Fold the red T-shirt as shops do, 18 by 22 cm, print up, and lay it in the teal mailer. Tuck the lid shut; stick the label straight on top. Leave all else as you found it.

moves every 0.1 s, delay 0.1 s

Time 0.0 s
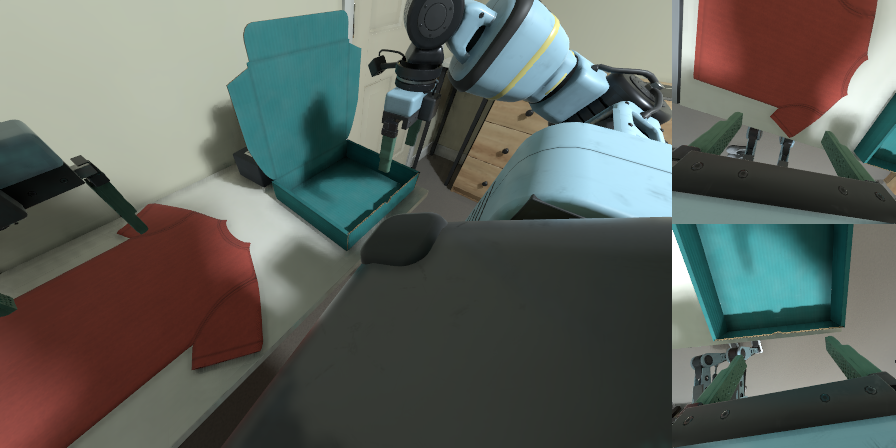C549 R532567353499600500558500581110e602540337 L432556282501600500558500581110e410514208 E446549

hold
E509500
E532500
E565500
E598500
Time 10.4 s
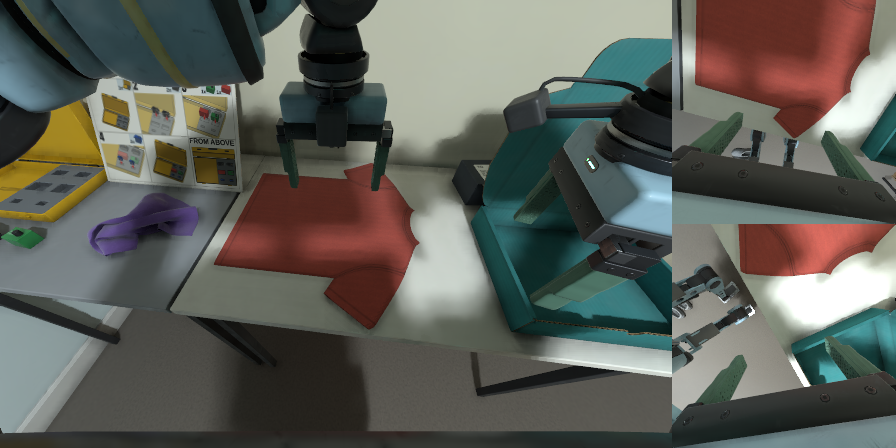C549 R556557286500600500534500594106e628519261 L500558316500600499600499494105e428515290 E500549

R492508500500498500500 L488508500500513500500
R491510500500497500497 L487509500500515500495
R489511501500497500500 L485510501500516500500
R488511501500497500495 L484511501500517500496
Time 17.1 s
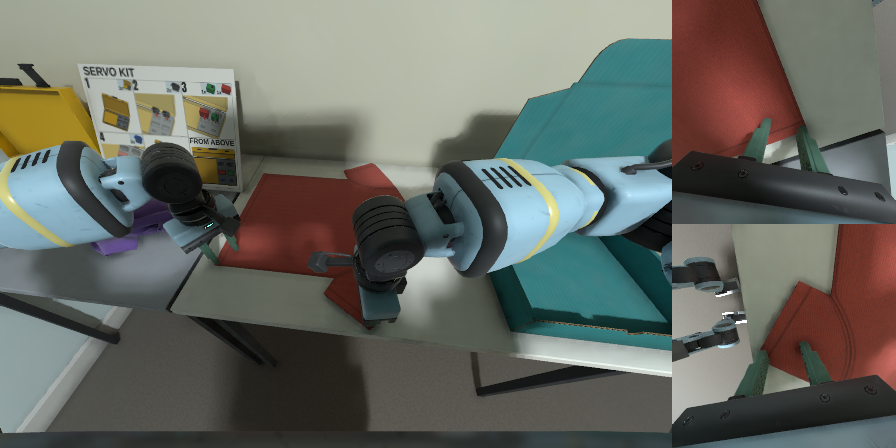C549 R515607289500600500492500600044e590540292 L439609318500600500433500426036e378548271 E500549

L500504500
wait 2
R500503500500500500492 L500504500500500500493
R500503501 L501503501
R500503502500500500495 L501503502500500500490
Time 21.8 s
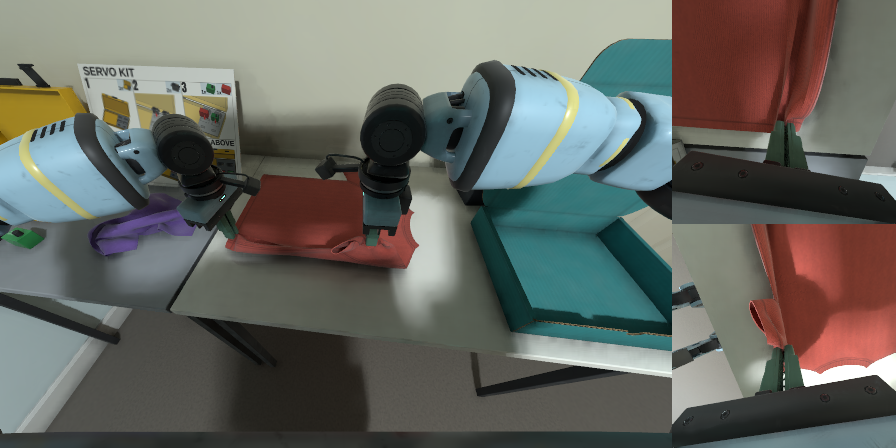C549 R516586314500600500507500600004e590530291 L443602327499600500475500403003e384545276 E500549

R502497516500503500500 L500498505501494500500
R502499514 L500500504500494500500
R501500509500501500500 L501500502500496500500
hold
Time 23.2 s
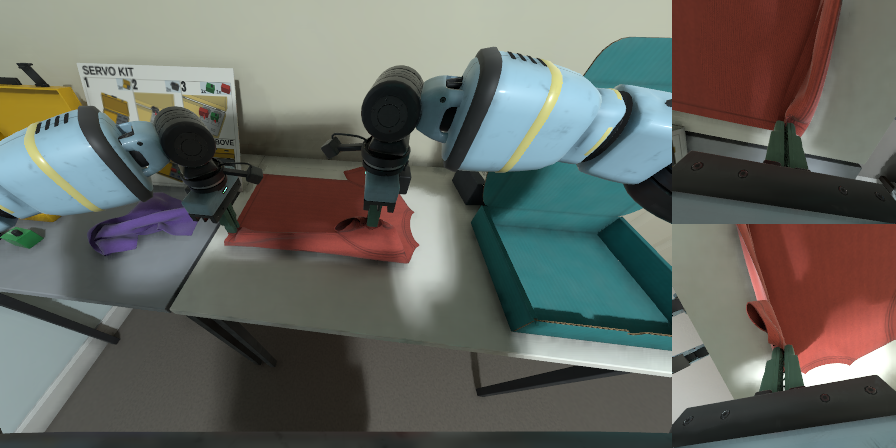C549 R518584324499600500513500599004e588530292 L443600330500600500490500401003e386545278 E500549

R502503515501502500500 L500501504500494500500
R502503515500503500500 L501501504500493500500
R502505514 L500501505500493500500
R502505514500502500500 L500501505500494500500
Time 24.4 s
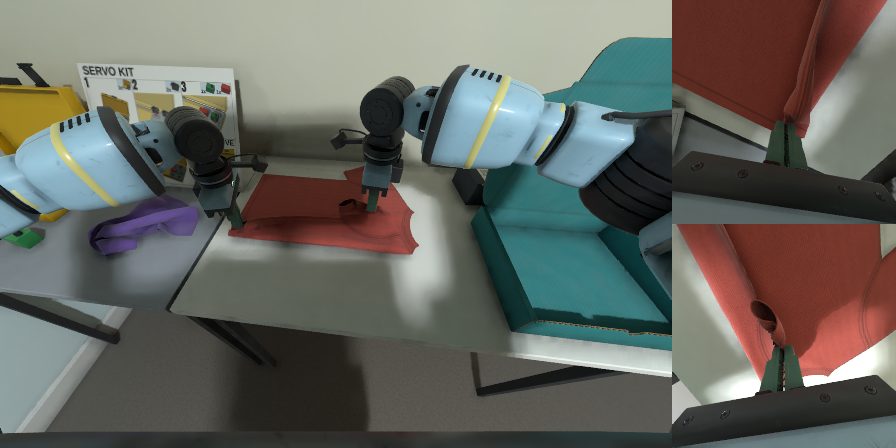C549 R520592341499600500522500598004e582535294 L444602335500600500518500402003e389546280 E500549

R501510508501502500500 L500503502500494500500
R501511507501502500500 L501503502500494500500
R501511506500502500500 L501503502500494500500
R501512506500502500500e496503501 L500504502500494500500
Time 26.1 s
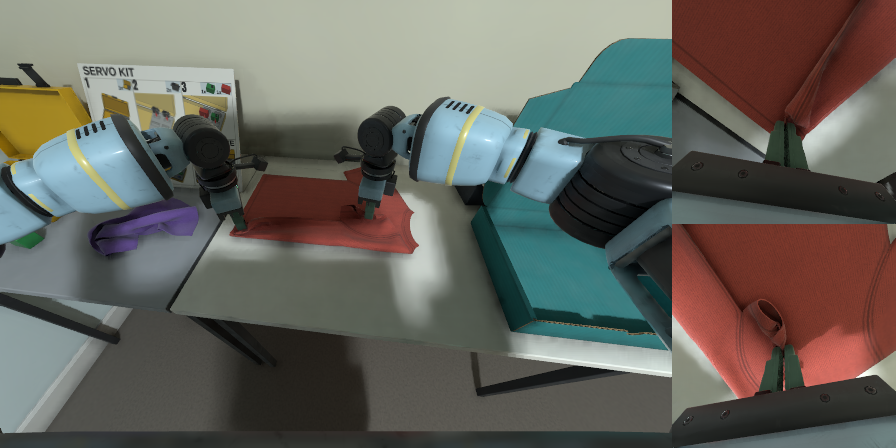C549 R521604347499600501529499596012e578542296 L444606337500600500540500409010e390548281 E500549

R501498503500500500510 L499498503500500500508
R501498503 L499498503
R501498504500501500510 L499498503500500500508
R501498504 L498498503
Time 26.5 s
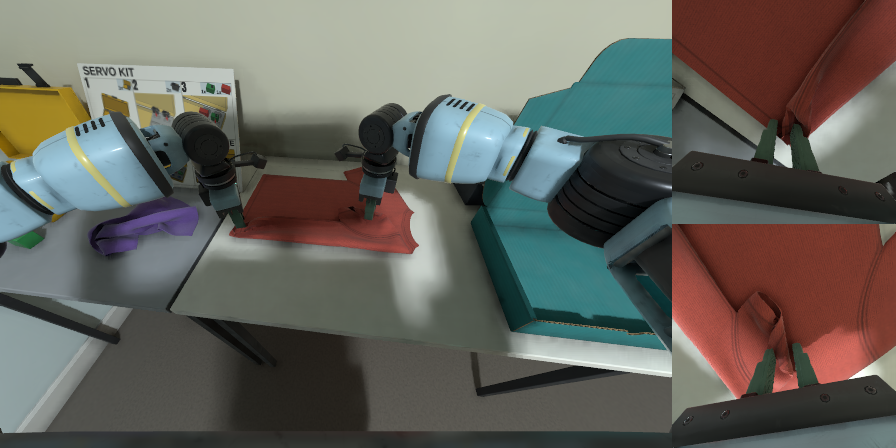C549 R521604349499600501530500596032e577542296 L443605338500600500540500409026e391547281 E500549

R501498504500500500505 L498498503500500500504
R501498503 L499498503
R501499502
hold
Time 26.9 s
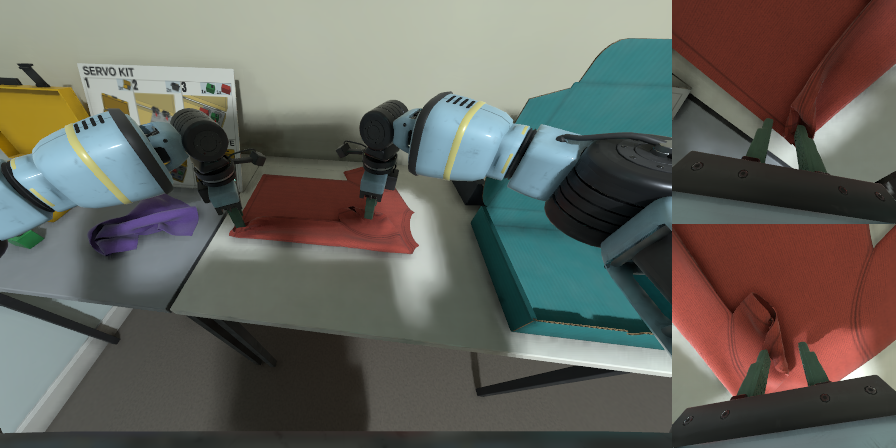C549 R521603350499600501530500595040e577542296 L443604340500600500540500409032e391547282 E500549

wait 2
R500500501 L499500501
R500500502 L499500502
R500501503 L499501503
R501502505 L499502505
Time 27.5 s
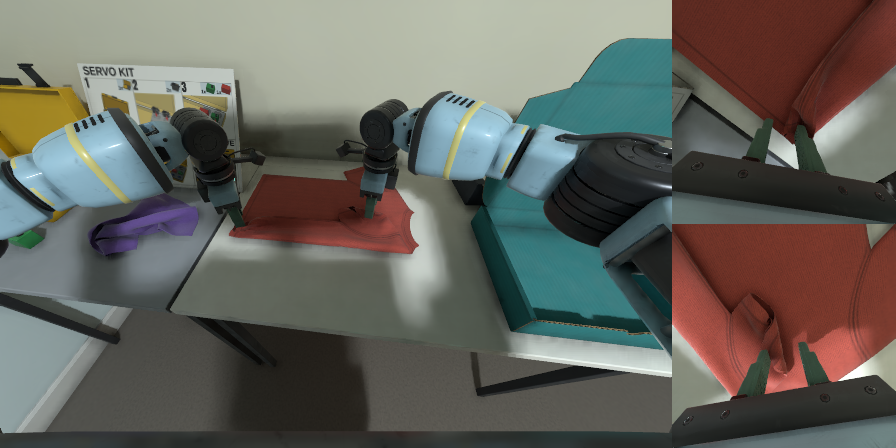C549 R522603351499600501530500595040e576542296 L442604340500600500540500409032e391547282 E500549

R501502507 L498502507
R501501508 L498501508
R501501509 L497500508
R501500510 L497500508
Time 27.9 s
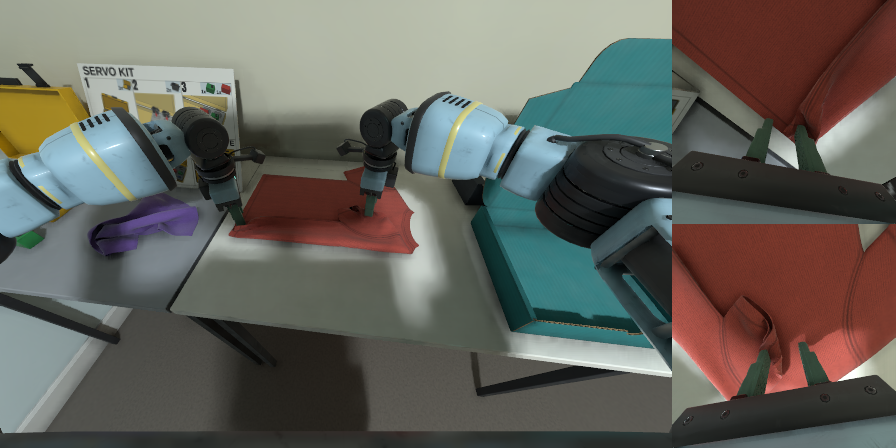C549 R522603353499600501530500595040e574543296 L442605343500600500540500408032e393547283 E500549

R501500511 L497500509
R501500511 L497500509
R501500511 L497500509
R502500510 L497500508
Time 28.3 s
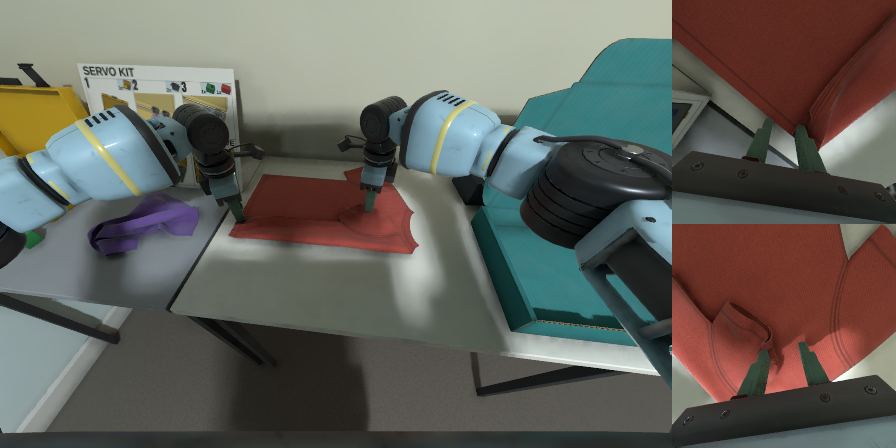C549 R522604358499600500530500595040e569543297 L440605347500600500540500409032e395547284 E500549

R501500508 L498500507
R501500507 L498500506
R500499505 L498499506
R501497503 L498497505
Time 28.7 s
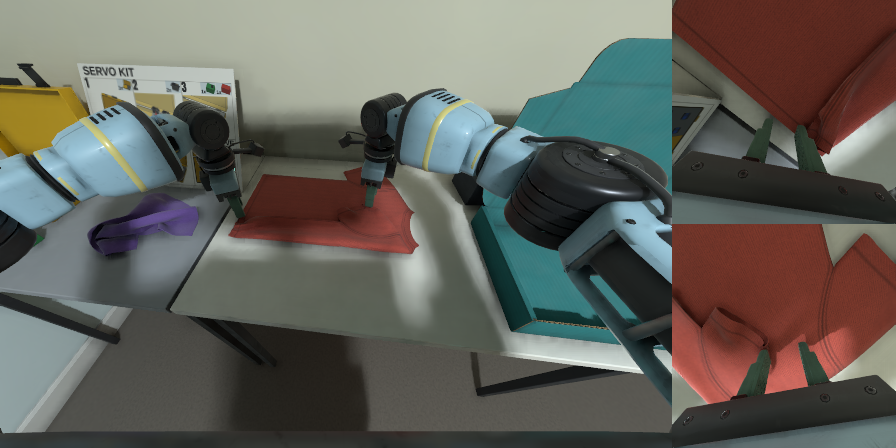C549 R523603362499600501530500595040e565544297 L439605350500600500540500409032e397548285 E500549

R500494502 L499494504
R500491502 L499491503
R500489502 L499489503
R500488502 L499488503
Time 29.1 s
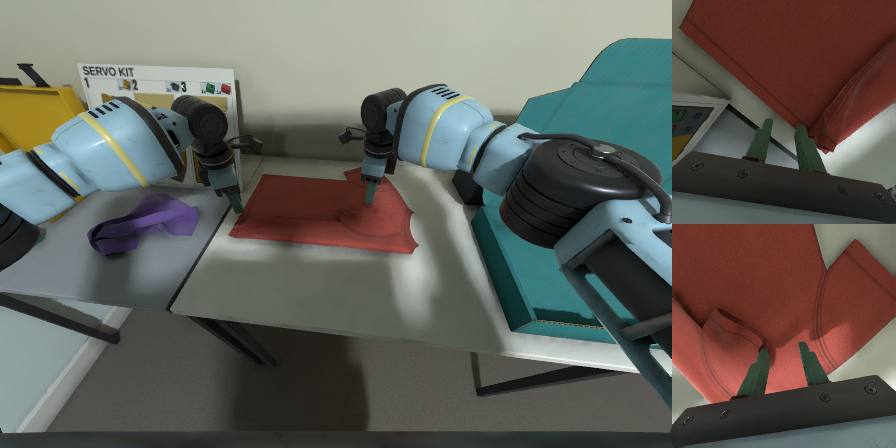C549 R523601363499600501530500595040e563543297 L439603352500600500540500409032e398547286 E500549

R500489501 L500489502
R500490500 L500490501
R500493500 L500493501
R500496500 L500496500e500494500
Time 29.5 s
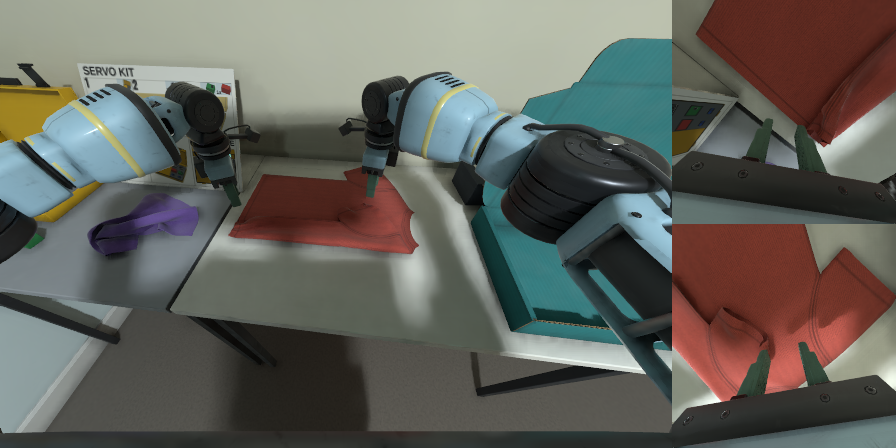C549 R523596363499600501530499595040e563541297 L438598353500600500540500409032e399545286 E500549

hold
hold
hold
R501500497 L501500499
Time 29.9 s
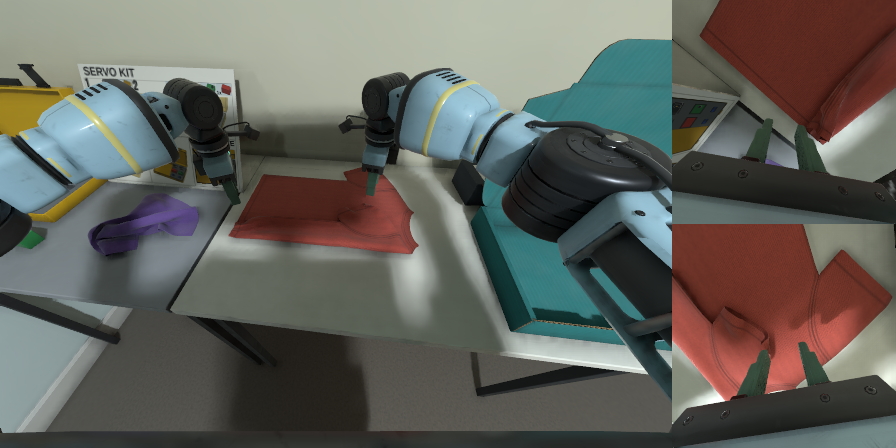C549 R523595363499600501530499595040e563540297 L438597353499600500540500409032e399543286 E500549

R502500492500499500500 L502500497500501500500
R503500485500498500500e523494499 L503500494500503500500
R504500478500497500500 L505500492500505500500
R505500471500497500500 L506500490499507500500
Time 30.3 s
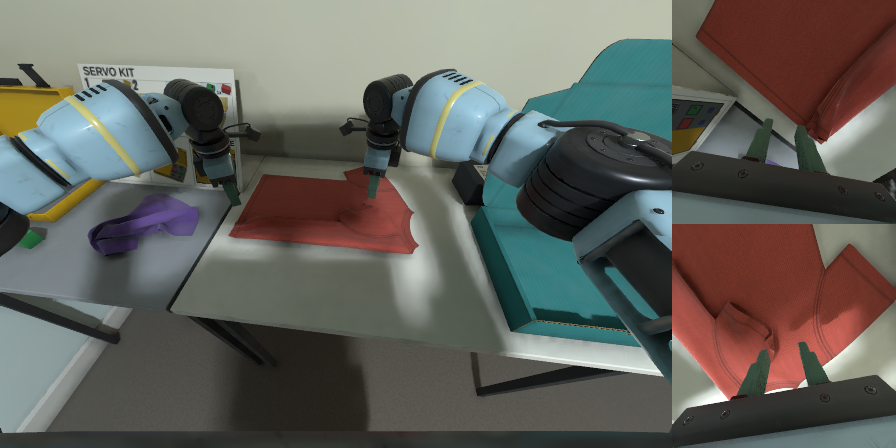C549 R524596360499600501529499596040e569539296 L439597351499600500538500408032e398543286 E500549

R506501468499497500500 L507501489499508500500
R506501469499496500500 L507502489500508500500
R505501471499496500500e524496494 L506502489500508499500
R504502473499496500500 L505501490500508499500
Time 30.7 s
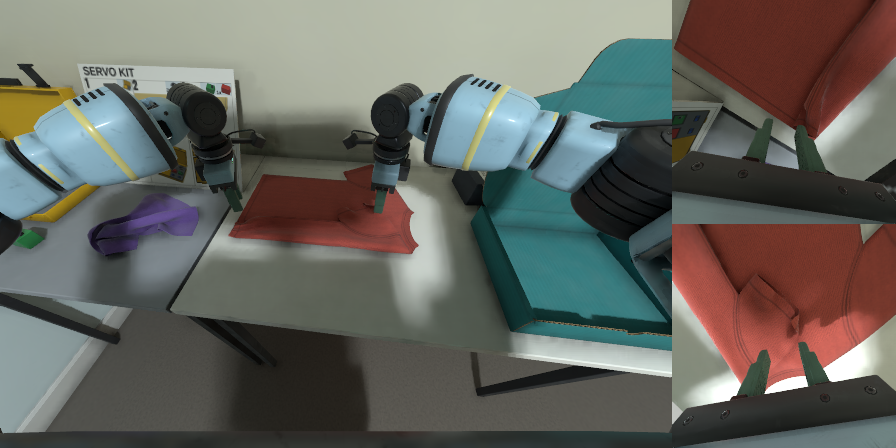C549 R526596347500600501523499597040e583538294 L442598347499600500528500404032e396544285 E500549

R503503476499496500500 L505502491500508500500
R503503479499496500500 L505503492500509500500
R503503483500496500500 L504503493499508500500
R502503486500496500500 L502503494500508500500
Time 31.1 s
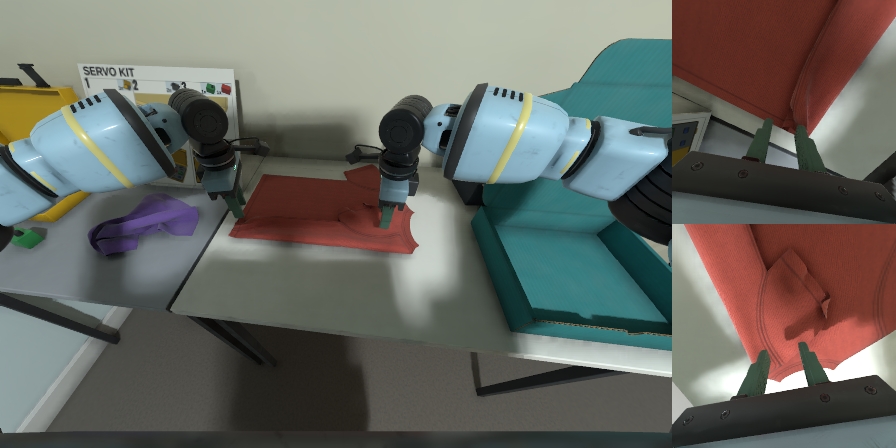C549 R528597336500600500518500598040e591537292 L444598342500600500515500401032e394544284 E500549

R501504489499496500500 L502504495500508500500
R501505493499497500500 L501505496500506500500
R500506496 L500505497
R500508497 L499507497500501500500
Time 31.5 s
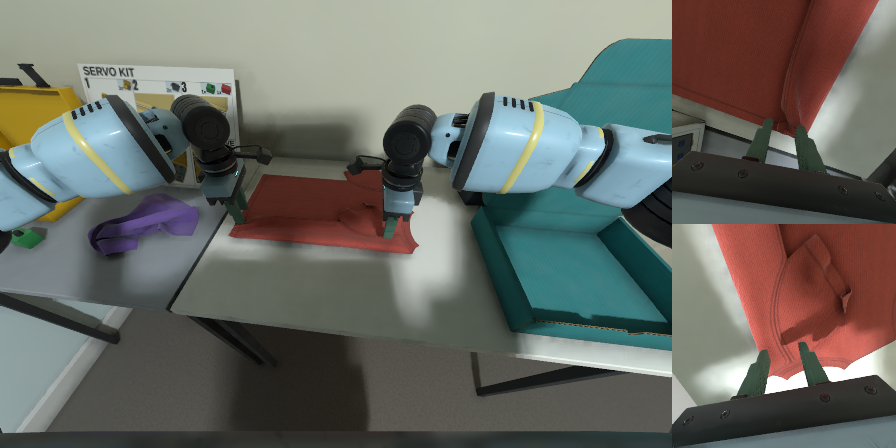C549 R529599331500600500512500599040e594538291 L445600340500600500504500400032e393545283 E500549

R500509497 L499509497
R500509498 L500510498
R500509499 L500509499
R500507500 L500506500
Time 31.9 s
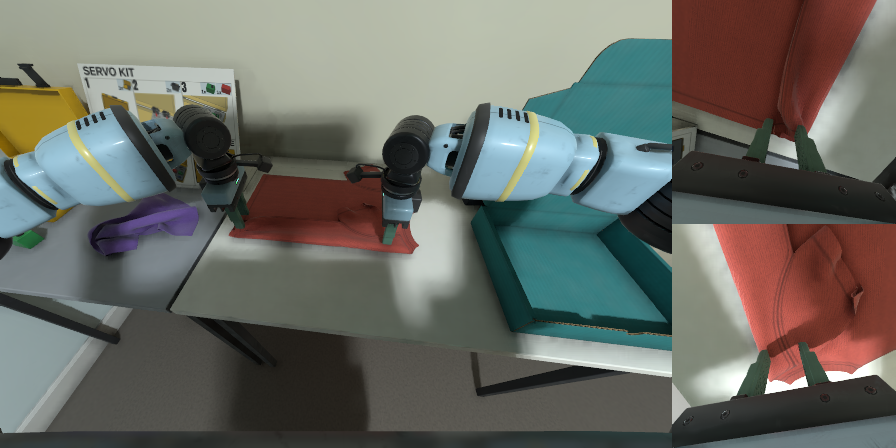C549 R529602330500600500512500599040e595540291 L445603339500600500503500400032e392547282 E500549

R499504500e498499501 L500504500
Re498497501
Le501497501
hold
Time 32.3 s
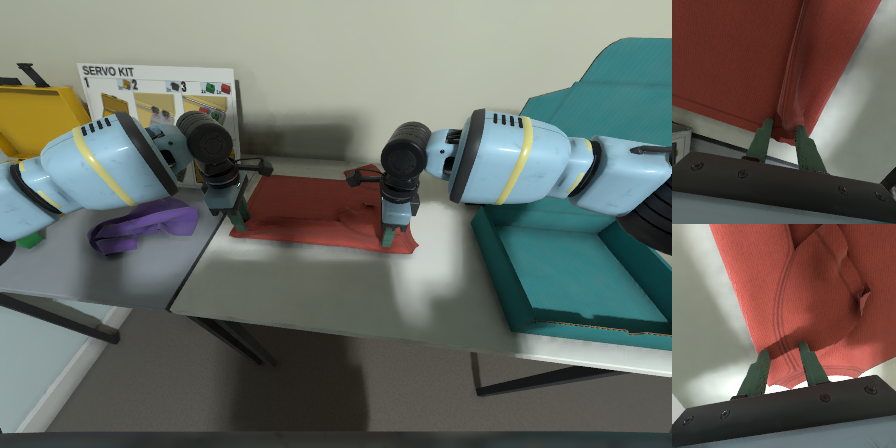C549 R528604330500600500512500599040e594540291 L445605339500600500503500400032e392548282 E500549

hold
hold
hold
hold
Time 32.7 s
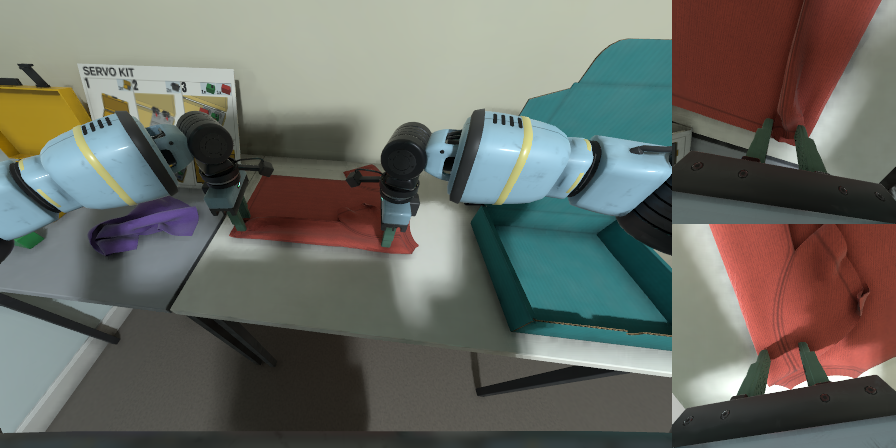C549 R528604330500600500512500599040e594540291 L445605339500600500503500400032e392547282 E500549

R500501500 L500501500
R500502500 L500502500
R500502500 L500503500
R500502500
R500502500 L500502500
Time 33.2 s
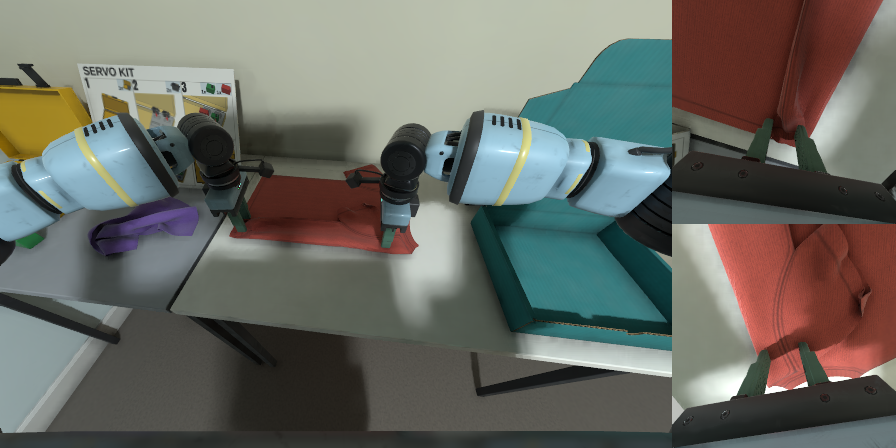C549 R528605330500600500512500599040e594541291 L445606339500600500503500400032e392548282 E500549

R500502500 L500502500
R500502500 L500502500
hold
L500501500
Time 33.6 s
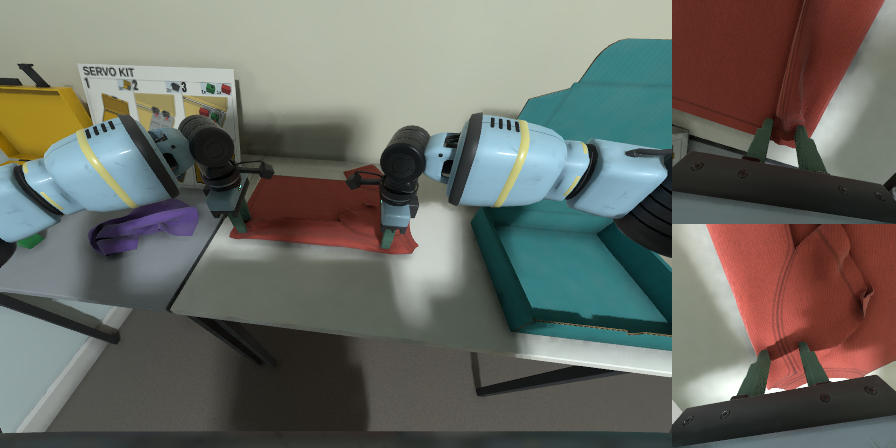C549 R528606330500600500512500599040e594541291 L445607339500600500504500400032e392548282 E500549

hold
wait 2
R501501498 L500500499
R501501496 L500501496
R500502493 L500502493
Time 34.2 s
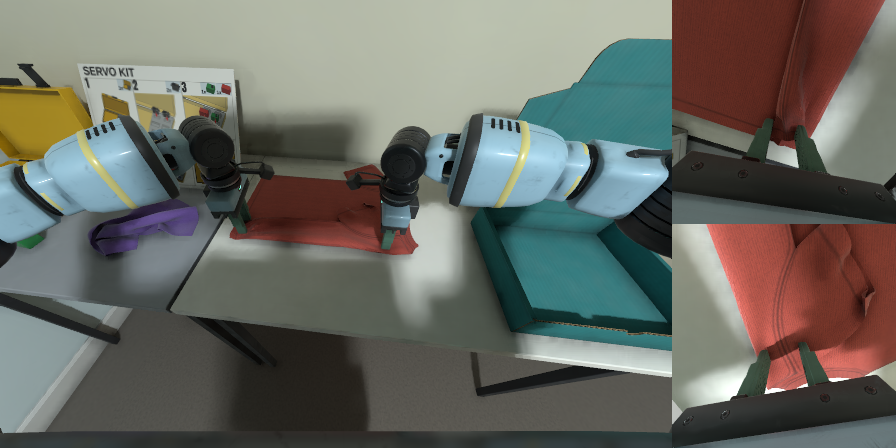C549 R529606330500600500512500599040e594541291 L445607338500600500504500400032e392548282 E500549

R500502491 L500502491
R500501490 L500502490
R501501489 L500502489
R501501490 L500502490
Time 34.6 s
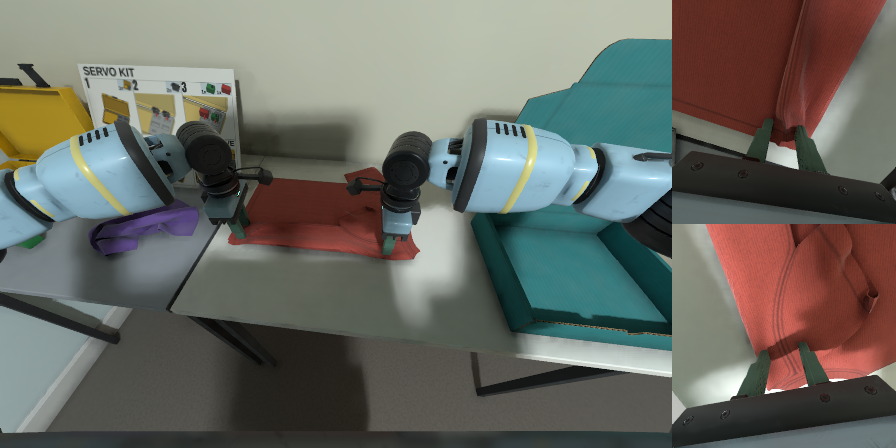C549 R528606326500600500512500599040e596541290 L445608335500600500504500400031e390549281 E500549

R500502492 L500502492
R500502494 L500502495
hold
L500501499
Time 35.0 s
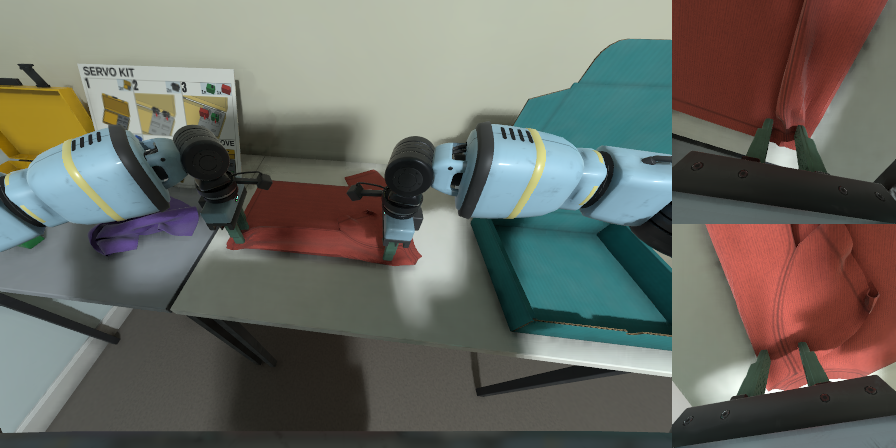C549 R529606323500600500512500599040e598541290 L445608332500600500504500400031e388549279 E500549

hold
R500501500
R500501499 L500502499
R500502498 L500502498
R500501495 L500502495
R500501491 L500502491
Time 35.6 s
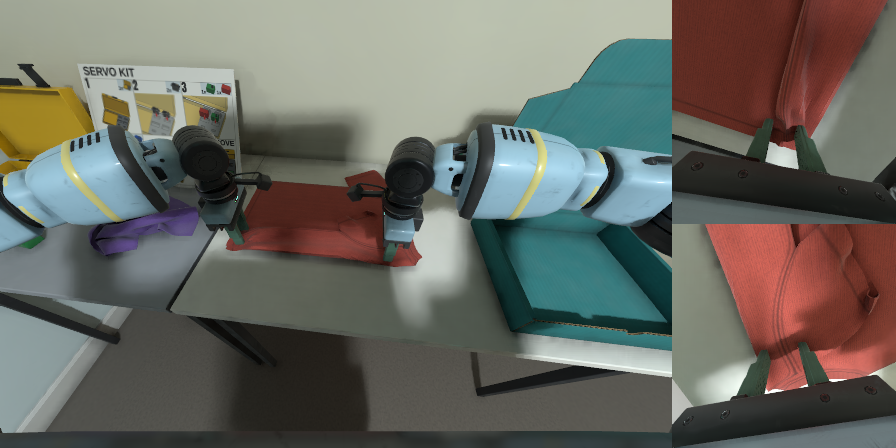C549 R529606322500600500512500599040e598541289 L445608331500600500504500400031e388549279 E500549

R501501488 L500501488
R501502486 L500502486
R500501485 L500502485
R500501484 L500501484
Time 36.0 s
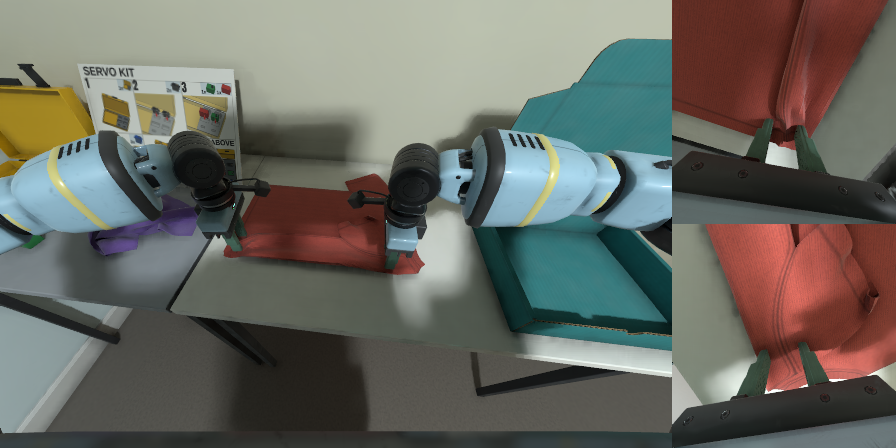C549 R529606317500600500512500599040e600541289 L445608326500600500504500400031e385549277 E500549

R500501485 L500502484
R501501485 L500502484
R501501485 L500501484
R500501484 L500501485
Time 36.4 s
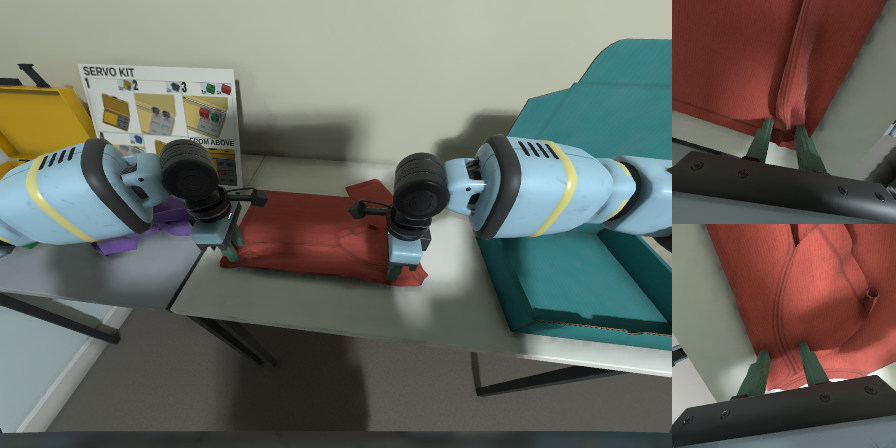C549 R529606310500600500512500599040e602542288 L446608319500600500503500400031e382550275 E500549

R500502484 L500502485
R500502485 L500501484
R500501485 L500501484
R500501484 L500502485
